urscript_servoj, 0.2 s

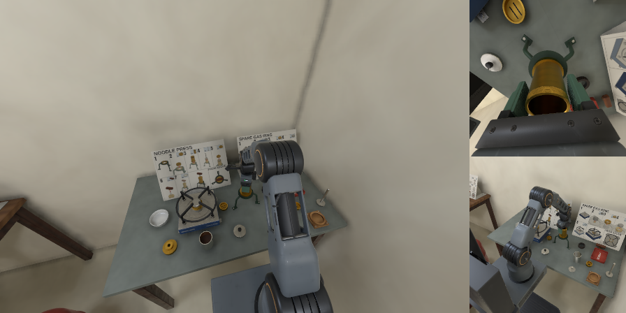R joints 3 38 96 0 46 -73, 546 -28 155, -1 0 -100, 94 -34 -1, 64. Torso joints 584. Base. Camera 23 148 803, 75 -16 -64, -21 -98 0
servoj([0.0572, 0.6690, 1.6724, -0.0017, 0.8092, -1.2820])
rq_move(82)
set_torso([0.584])
set_base([0.000, 0.000, 0.0000])

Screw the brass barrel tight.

servoj([0.0606, 0.6684, 1.6743, 0.0067, 0.8077, -1.6492])
rq_move(191)
set_base([0.000, 0.000, -0.0001])
